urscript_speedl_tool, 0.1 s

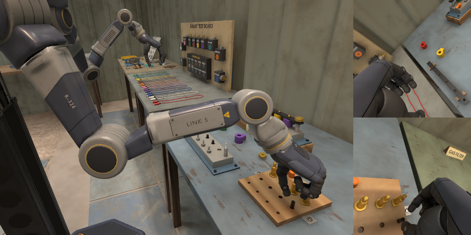R 249 365 366, 0 100 0, 95 0 -32, 9, tips 15 30 124, 16 64 125, 7 44 74, -10 40 66, -21 39 59. L -115 174 1055, 0 100 0, -99 0 -15, 39, tips 15 -20 124, 21 -75 125, 4 -74 125, -12 -75 122, -27 -77 109. Base. Camera 425, -2 41 91, 100 5 0

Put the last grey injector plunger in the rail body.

speedl(in_tool([-0.005, -0.002, 0.043, -0.01, 0.00, 0.04]), a=5) # right
rq_move(232) # right
set_thumb([0.000, 0.000, 0.000]) # right
set_index([0.000, 0.000, 0.000]) # right
set_middle([0.000, 0.000, 0.000]) # right
set_ring([0.000, 0.000, 0.000]) # right
set_little([0.000, 0.000, 0.000]) # right
speedl(in_tool([0.000, 0.000, 0.000, 0.00, 0.00, 0.00]), a=5) # left
rq_move(150) # left
set_thumb([0.000, 0.000, 0.000]) # left
set_index([0.000, 0.000, 0.000]) # left
set_middle([0.000, 0.000, 0.000]) # left
set_ring([0.000, 0.000, 0.000]) # left
set_little([0.000, 0.000, 0.000]) # left
set_base([0.000, 0.000, 0.00])
